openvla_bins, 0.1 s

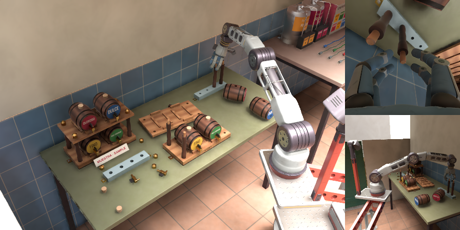R 259 -311 2204, -31 72 62, -9 62 -78, 36, tips 18 -26 147, 18 26 147, -18 26 147, -18 -26 146. Base. Camera 1329, 0 -78 -63

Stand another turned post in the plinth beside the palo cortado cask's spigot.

127 131 130 128 128 128 73 128 128 128 128 128 128 128 128 128 128 128 128 128 128 128
